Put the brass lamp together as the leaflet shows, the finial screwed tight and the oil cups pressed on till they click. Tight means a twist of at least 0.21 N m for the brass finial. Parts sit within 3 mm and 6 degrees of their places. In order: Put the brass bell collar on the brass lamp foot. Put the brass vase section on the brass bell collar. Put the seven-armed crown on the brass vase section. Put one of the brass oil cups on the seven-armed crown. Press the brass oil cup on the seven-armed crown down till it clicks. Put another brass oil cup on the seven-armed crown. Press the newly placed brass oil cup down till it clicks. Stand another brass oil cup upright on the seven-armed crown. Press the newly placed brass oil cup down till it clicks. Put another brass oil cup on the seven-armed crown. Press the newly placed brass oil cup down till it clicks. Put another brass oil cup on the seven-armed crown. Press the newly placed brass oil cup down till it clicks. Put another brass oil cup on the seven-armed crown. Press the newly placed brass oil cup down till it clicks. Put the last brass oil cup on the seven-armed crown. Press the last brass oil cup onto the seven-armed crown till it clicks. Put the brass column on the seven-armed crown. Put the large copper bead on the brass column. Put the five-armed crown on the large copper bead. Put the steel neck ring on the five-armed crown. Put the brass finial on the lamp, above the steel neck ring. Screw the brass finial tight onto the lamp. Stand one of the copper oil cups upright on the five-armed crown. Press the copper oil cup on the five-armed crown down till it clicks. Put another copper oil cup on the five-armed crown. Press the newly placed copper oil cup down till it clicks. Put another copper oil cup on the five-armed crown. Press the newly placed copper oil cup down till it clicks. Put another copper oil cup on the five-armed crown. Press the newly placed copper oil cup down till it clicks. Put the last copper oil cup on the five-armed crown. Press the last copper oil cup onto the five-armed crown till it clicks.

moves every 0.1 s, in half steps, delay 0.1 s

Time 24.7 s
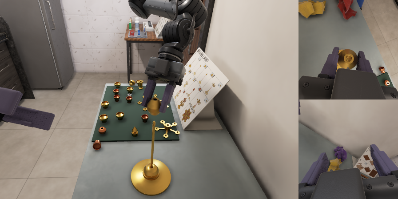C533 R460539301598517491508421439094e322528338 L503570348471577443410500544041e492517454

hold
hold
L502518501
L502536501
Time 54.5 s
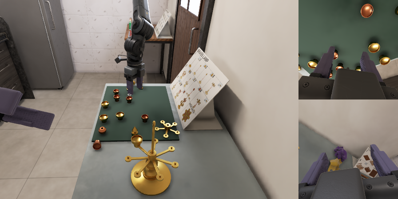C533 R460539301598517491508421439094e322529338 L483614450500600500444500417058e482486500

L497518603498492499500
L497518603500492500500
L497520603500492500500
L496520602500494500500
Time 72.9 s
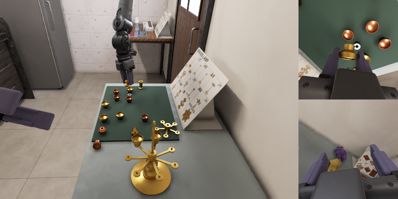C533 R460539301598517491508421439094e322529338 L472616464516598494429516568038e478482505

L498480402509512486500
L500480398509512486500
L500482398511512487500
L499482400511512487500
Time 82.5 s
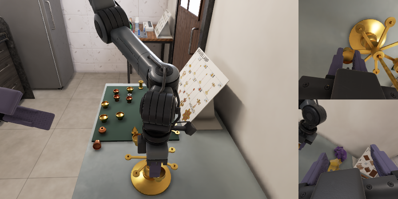C533 R460538301598517491508421439094e322529338 L501610331500600501493500600038e465532406

L399490494
L405492504
L417498529
L431504556
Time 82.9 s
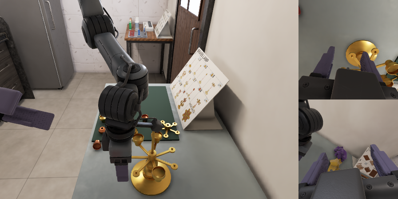C533 R460538301598517491508421439094e322529338 L479608331501600500493500600058e452538413

L448512581
L461516595e446522590
L474518601
L484518603
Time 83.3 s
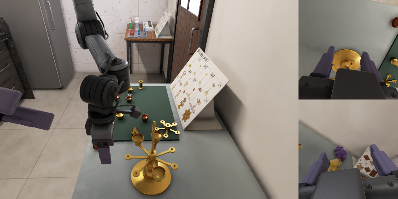C533 R460538301598517491508421439094e322528338 L468610349500600500493500600058e440543432

L493518603
L497520603
L499520604
L502520603
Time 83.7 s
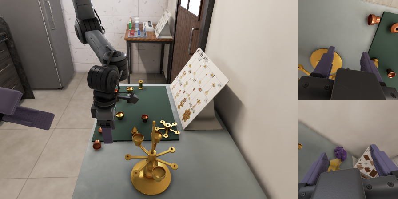C533 R460538301598517491508421439094e322528338 L467614373500600500493500600058e436542452

L504520604
L504520604
L504520604e501466587
L504520604
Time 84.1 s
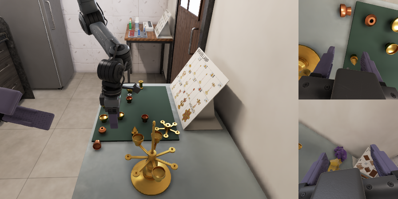C533 R460538301598517491508421439094e322529338 L468618396500600500493500600058e436536472

L502520603
L505520602
L503518590e506454563
L500516573
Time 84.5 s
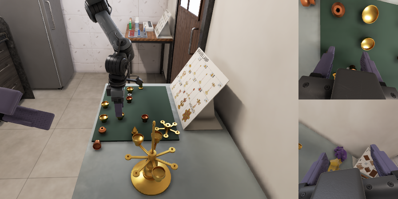C533 R460538301598517491508421439094e322528338 L469623419500600501493499600058e438525489

L499516548
L501512525
L500506509
hold
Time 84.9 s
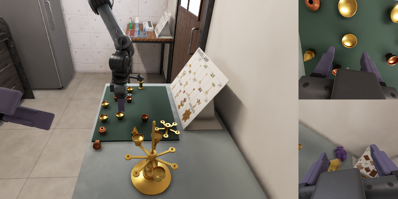C533 R460538301598517491508421439094e322528338 L469626428500600500493500600058e439521493

hold
L500502500
hold
L498504499
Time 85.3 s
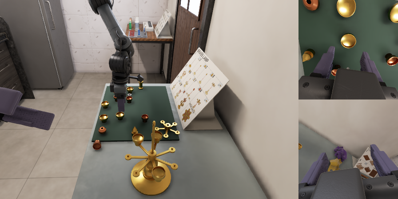C533 R460539301598517491508421439094e322528338 L469626428500600500493500600058e439521493

L492520498
L486540498
L486552498
L490552497
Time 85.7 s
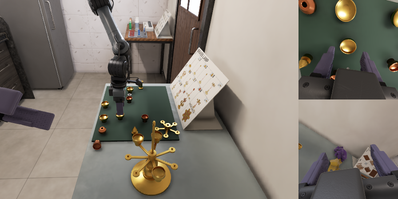C533 R460539301598517491508421439094e322528338 L466634428500600501493499600058e439524491

L495540497
L498524499
L500510500
hold
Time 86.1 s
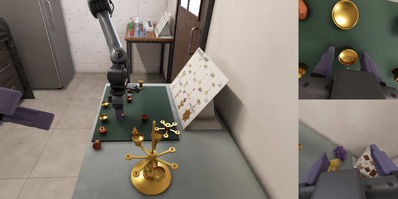C533 R460538301598517491508421439094e322528338 L466640427500600500493500600058e440526488

hold
L499500502499500502471
hold
L500500500500500500500
hold
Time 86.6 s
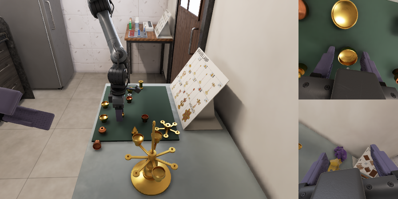C533 R460539301598517491508421439094e322528338 L466640427500600500493500600058e440526488

hold
hold
hold
hold
L504484497
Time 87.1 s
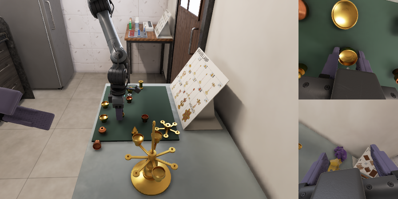C533 R460538301598517491508421439094e322528338 L466640427500600500493500600039e440526488

L509466491e494496508
L525454474e495504496
L541446455
L557438441
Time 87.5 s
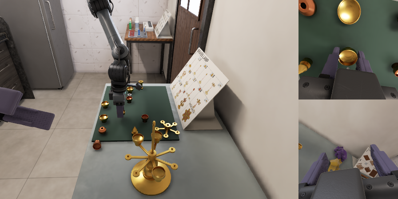C533 R460538301598517491508421439094e322528338 L470632423500600500493500600039e440526487

L563438437
L564440435
L561442436e513546409
L554452442e513540407
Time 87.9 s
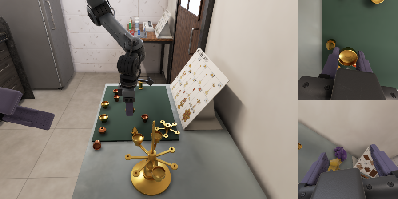C533 R460539301598517491508421439094e322528338 L483618409500600500493500600039e442535472

L546464446e527530415
L545468444500500500500e587500453
L544470446e644464491
L545474457e645450494
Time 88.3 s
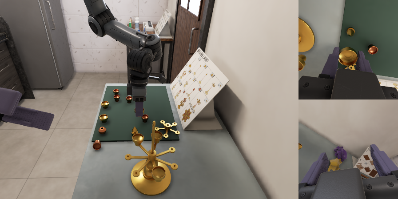C533 R459538301598517491508421439094e322528338 L493610396501600499494501600039e460535461

L540480457e613456476
L546482440e590466450
L559482424e577468426
L564488413e573464413
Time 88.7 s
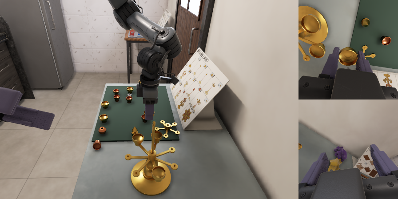C533 R460539301598517491508421439094e322529338 L504605384500600500493500600039e482527450

L562496412500500500500e564462408
L556500420e541470413
L549500430
L534504452
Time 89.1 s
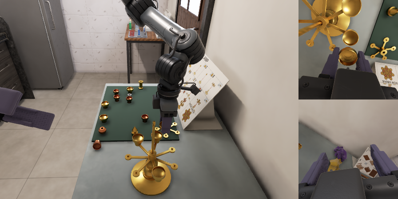C533 R460538301598517491508421439094e322528338 L518605364499600500493500600039e492520431

L520508472
L508506488
hold
hold
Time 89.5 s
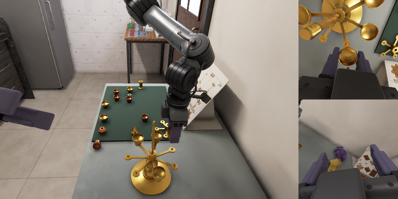C533 R460539301598517491508421439094e322528338 L521606360500600500493500600039e493519426

hold
L501520498
L502538496
L500542496
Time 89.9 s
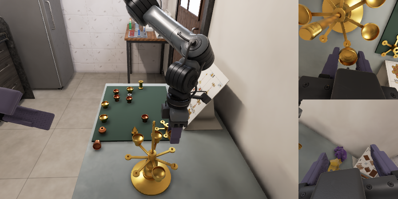C533 R460539301598517491508421439094e322528338 L521609360499600500493500600039e492519424

L502536496
L503526499
L500514500
L499506502
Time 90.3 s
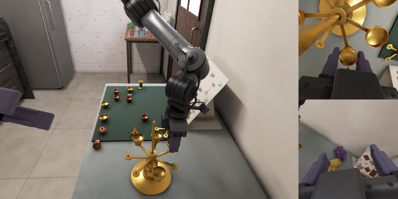C533 R460538301598517491508421439094e322528338 L521616359500600500493500600039e491520422

L500502500
hold
hold
L500500500500500500510
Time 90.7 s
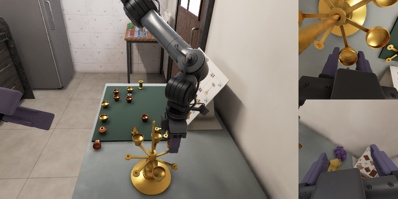C533 R460539301598517491508421439094e322528338 L521616359500600500493500600039e491520422

L500500500500500500508
hold
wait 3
L500498500
L500484500
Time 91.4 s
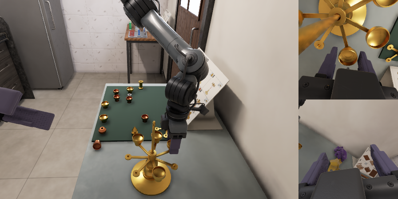C533 R460539301598517491508421439094e322528338 L521616359500600500493500600047e491520422

L500470500
L502476501
L500490500
hold
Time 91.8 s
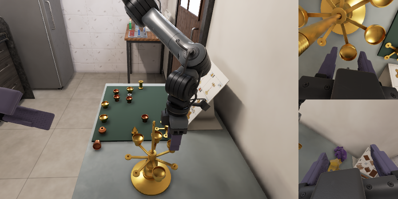C533 R460538301598517491508421439094e322528338 L521612359500600500494500600047e492519424

hold
L500500500500500500475
hold
hold
hold
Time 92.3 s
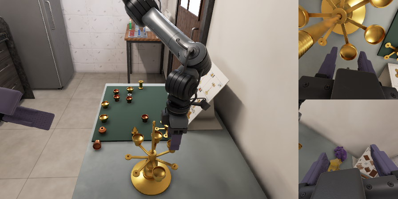C533 R460538301598517491508421439094e322528338 L521611359500600500493500600046e492519424

hold
hold
hold
L500512500
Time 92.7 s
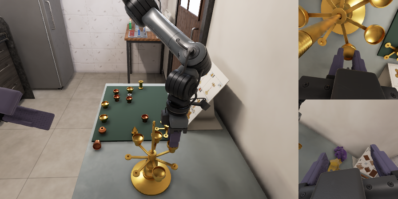C533 R460538301598517491508421439094e322528338 L521611359500600500493500600022e492519424

L500524500
L500524500
L501522503
hold
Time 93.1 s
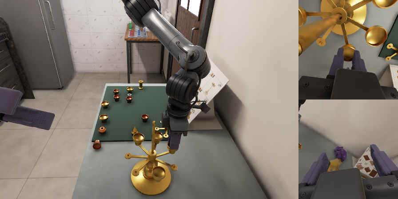C533 R460538301598517491508421439094e322528338 L522614359499600499494501600022e491519423

hold
hold
L495504506
L493488510504500497536
L483480523
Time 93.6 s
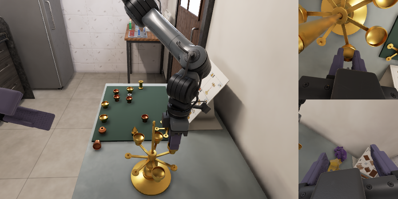C533 R460539301598517491508421439094e322529338 L521613360499600500494500600022e491519424

L471478537
L452484559
L439488573
L431496576
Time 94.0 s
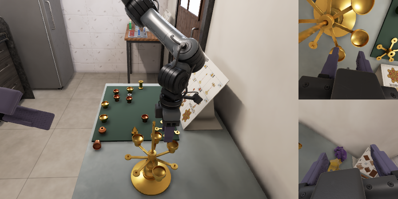C533 R460538301598517491508421439094e322529338 L511609372500600500494500600058e489523440

L428504572e465516587
L423512569
L421516569
L422518565
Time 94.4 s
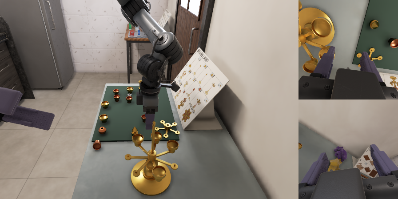C533 R460538301598517491508421439094e322529338 L496610386500600500494500600058e481525459

L422522562
L420524561
L420524561
L420526561
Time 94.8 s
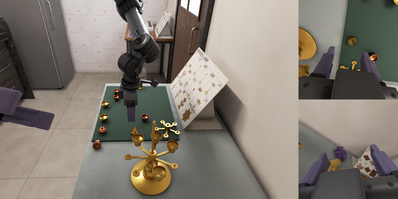C533 R460538301598517491508421439094e322529338 L479615400500600500494500600058e474523474

L421526560
L421526560
L423526559
L433524552
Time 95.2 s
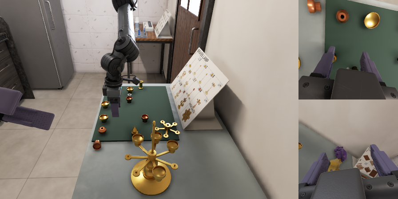C533 R460538301598517491508421439094e322529338 L461621413500600501494499600058e468518486

L444522542
L463518527
L481514513
L492508503
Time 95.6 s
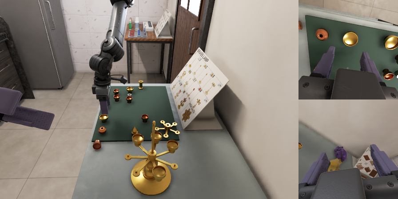C533 R460539301598517491508421439094e322529338 L450626422500600501494499600058e466516490

hold
hold
hold
L494522499
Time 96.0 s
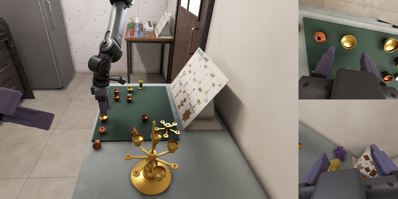C533 R460538301598517491508421439094e322529338 L450626422500600500494500600058e465516490

L487542498
L486552498
L492552498498498499500
L496538500
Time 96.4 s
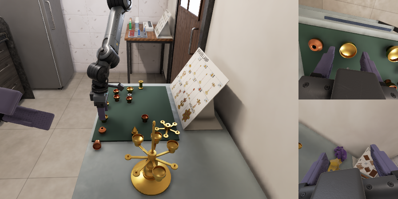C533 R460538301598517491508421439094e322529338 L447637421500600500493500600058e463521486

L497522501500500500500
L500510500
hold
hold
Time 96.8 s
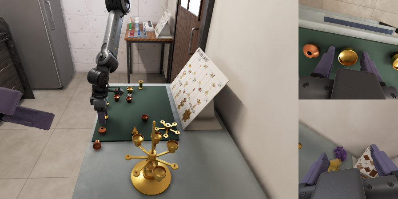C533 R460538301598517491508421439094e322529338 L447640421500600500493500600058e462522484

L500500500500500500471
hold
hold
hold
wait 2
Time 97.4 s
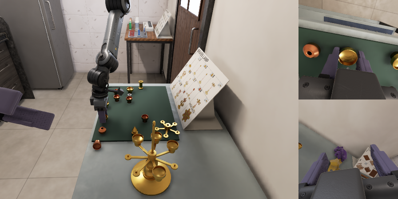C533 R460538301598517491508421439094e322529338 L447640421500600500493500600039e462522484

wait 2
L502486496
L508472488
L521462466
L532456442
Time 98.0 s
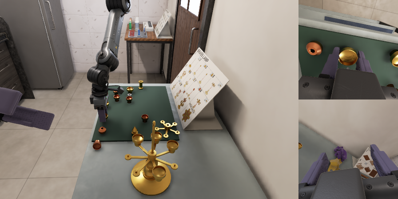C533 R460539301598517491508421439094e322529338 L449635418500600500493500600039e463522485

L540452426
L544450421
L547450420
L545452420
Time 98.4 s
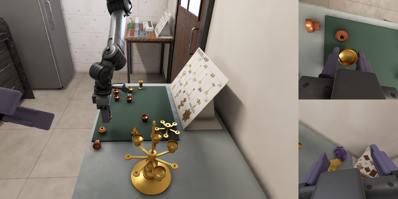C533 R460538301598517491508421439094e322529338 L457625403500600500493500600039e464527476

L544454417
L545456415e495540413
L548462414
L546466413
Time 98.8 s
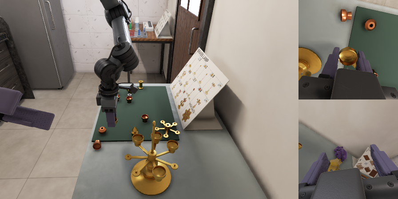C533 R460539301598517491508421439094e322529338 L467615384500600499493501600039e464535457

L547468411e532506396
L546472409e565482400
L546476409e581462404
L548480410e576452406
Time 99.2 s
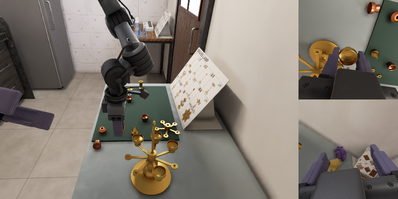C533 R460539301598517491508421439094e322528338 L478608364500600500493500600039e476532435

L546484409e565448405
L546484409e545450406
L541486418e522462417
L532490433
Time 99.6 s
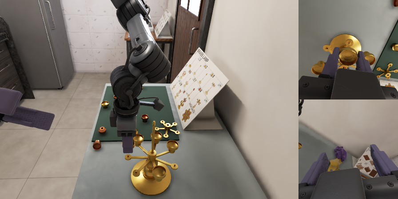C533 R460538301598517491508421439094e322529338 L488605344500600500493500600039e486521414

L521498457
L514502476
L504504491
hold
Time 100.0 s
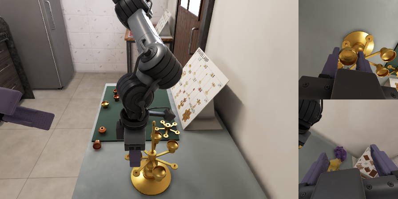C533 R460538301598517491508421439094e322529338 L492605335500600500493500600039e486519407

L500500500
hold
L503502499
L503518499
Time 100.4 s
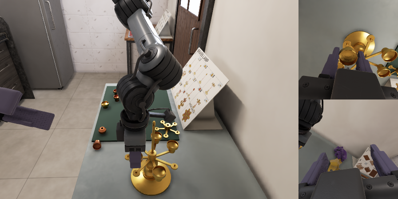C533 R460538301598517491508421439094e322529338 L492605335500600500493500600039e486519407

L502534496
L499540497
L499536497
L501526498
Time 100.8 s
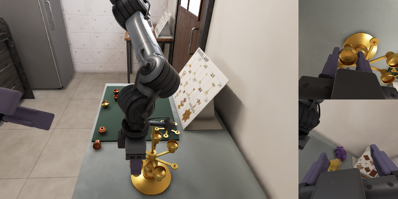C533 R460539301598517491508421439094e322529338 L492613335500600500493500600039e484520405

L500516500
L500506500
hold
hold
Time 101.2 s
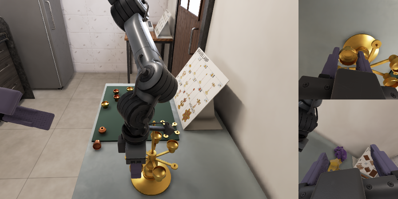C533 R460538301598517491508421439094e322529338 L492615335500600500493500600039e483520405

L500500500
L500500500500500500510
L500500500500500500508
hold
hold
